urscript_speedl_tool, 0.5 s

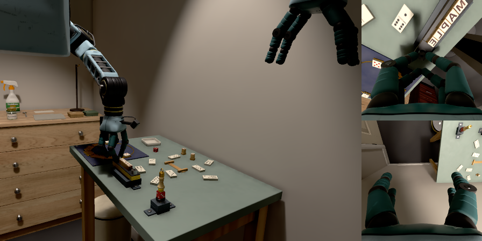R 228 -39 462, 0 100 0, -59 0 81, 112, tips 19 -66 131, 19 66 131, -19 66 131, -19 -66 131. L -206 284 782, 0 100 0, -34 0 -94, 12, tips 18 14 130, 19 -14 131, -19 -6 128, -19 6 128. Base. Camera 343, 1 20 98, 100 -6 0

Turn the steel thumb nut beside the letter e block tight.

speedl(in_tool([0.000, 0.000, 0.000, 0.00, 0.00, 0.00]), a=5) # right
rq_move(0) # right
set_thumb([0.000, 0.000, 0.000]) # right
set_index([0.000, 0.000, 0.000]) # right
set_middle([0.000, 0.000, 0.000]) # right
set_ring([0.000, 0.000, 0.000]) # right
speedl(in_tool([0.021, -0.034, 0.000, 0.00, 0.00, 2.24]), a=5) # left
rq_move(254) # left
set_thumb([0.000, 0.008, 0.003]) # left
set_index([0.000, -0.012, 0.005]) # left
set_middle([0.000, -0.010, 0.004]) # left
set_ring([0.000, 0.011, 0.004]) # left
set_base([0.000, 0.000, 0.000])
